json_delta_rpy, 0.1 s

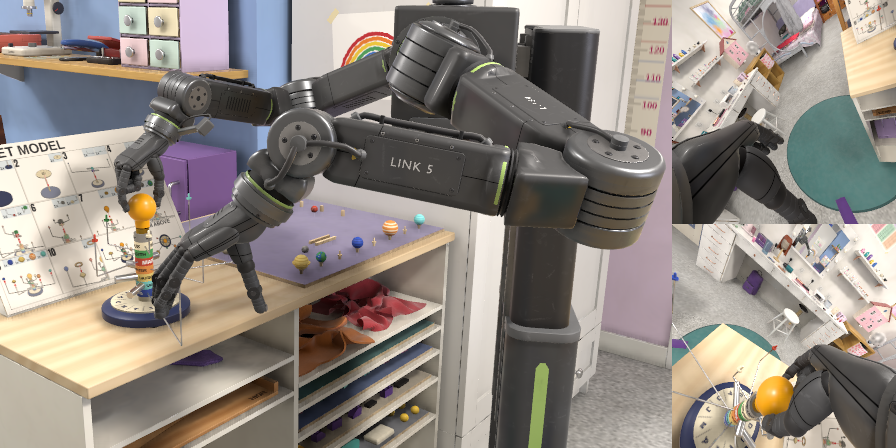R 550 7 195, 0 0 -100, 66 75 0, 29, tips 11 9 104, 13 64 105, 5 38 59, -8 35 52, -18 34 48. L 287 471 216, 0 0 -100, -99 -17 0, 81, tips 13 10 103, 18 -89 104, 3 -90 105, -11 -90 102, -24 -88 86. Base. Camera 57 1223 525, 13 -95 -27, -99 -14 2

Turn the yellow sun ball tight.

{"right": {"grip": 0.45, "thumb": {"thumb_x": -1.5, "thumb_y": -1.0, "thumb_z": 0.0}, "index": {"index_x": 1.8, "index_y": 0.7, "index_z": 0.1}}}
